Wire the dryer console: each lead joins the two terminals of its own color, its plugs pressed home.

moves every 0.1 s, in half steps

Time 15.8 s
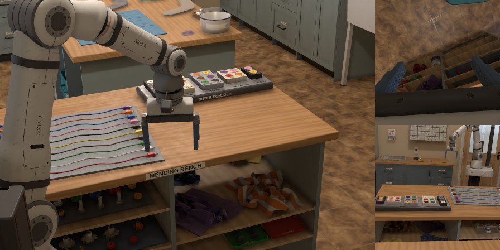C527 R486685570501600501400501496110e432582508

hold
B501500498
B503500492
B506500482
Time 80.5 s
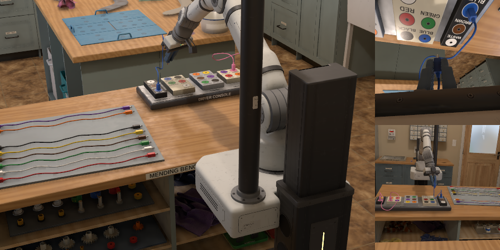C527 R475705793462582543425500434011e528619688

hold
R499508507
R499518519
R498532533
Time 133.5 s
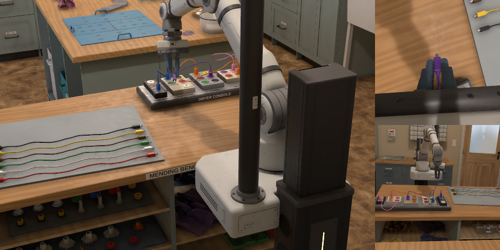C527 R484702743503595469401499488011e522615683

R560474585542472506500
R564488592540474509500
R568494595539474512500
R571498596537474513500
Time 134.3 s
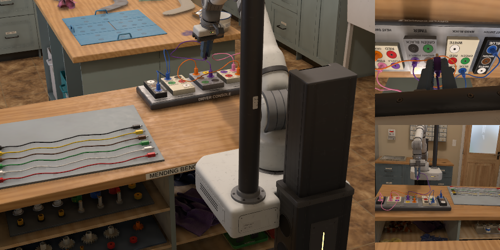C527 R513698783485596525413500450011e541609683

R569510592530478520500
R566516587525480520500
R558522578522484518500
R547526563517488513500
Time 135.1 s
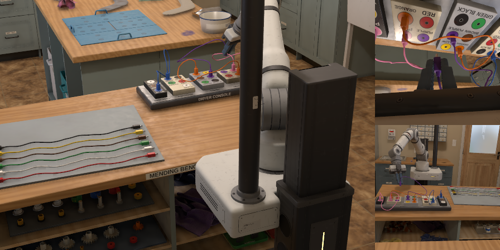C527 R533705809462582543425500433011e556623697

R500500500
hold
hold
R499508507
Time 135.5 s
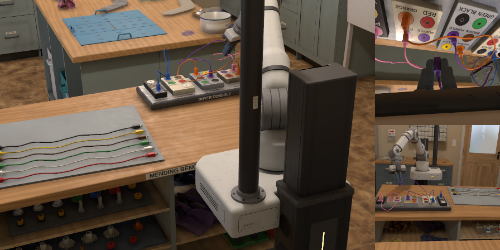C527 R533705809462582543425500434011e556623697

R498518517
R497532531
R497540543
R497546548
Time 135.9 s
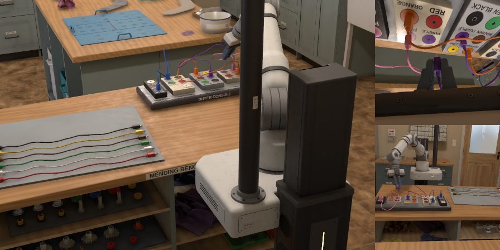C527 R532712817462582542425500433011e556633702

R497546543
R498542529
R499538514
R499528505
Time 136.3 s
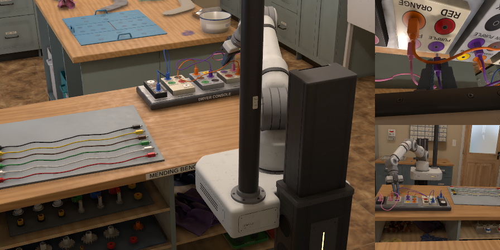C527 R532721822462582543425500433011e556646708

R498518501
R499512498
R502510499
R502510499
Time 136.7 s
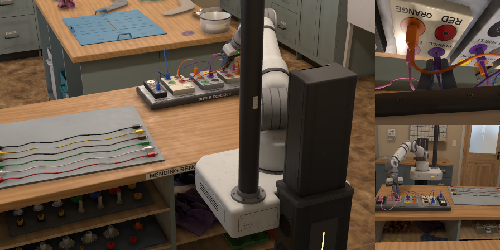C527 R532724822462582543425500434011e555647709

R500510500
R500514500
R500518500
R500524500
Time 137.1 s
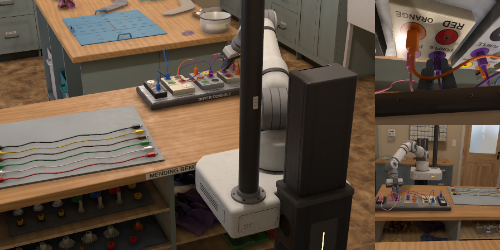C527 R532726822462581543425500434011e556648709

R500526500
R500530500
R500530500
hold
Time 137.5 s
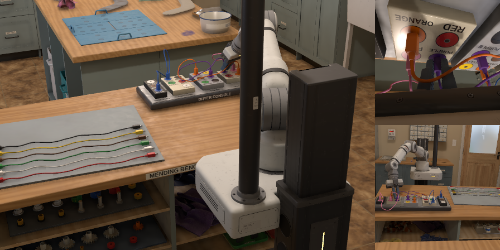C527 R532727822461581544425501433011e556649709

hold
R500522500
R500514500
R500506500
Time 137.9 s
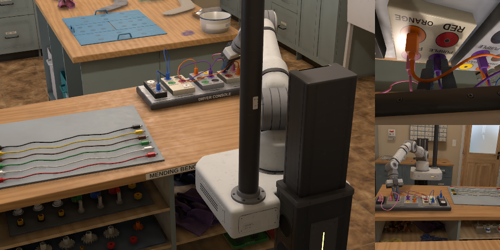C527 R532727822461581544425500434011e556649709

R500500500
R500498500
hold
hold
R500498500500500500515
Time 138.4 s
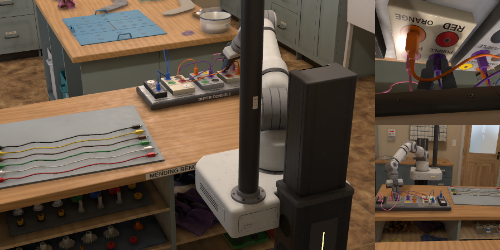C527 R532727822462582543425500434011e556649709

hold
hold
hold
R501496497
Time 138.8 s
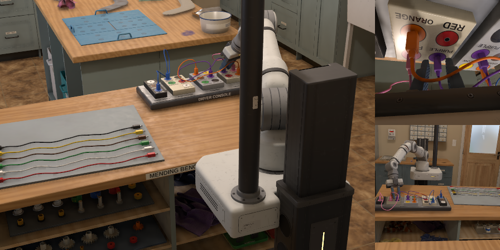C527 R532727822462582543425500434026e555649709

R502490496
R507474492
R509458483
R507440473496496498500
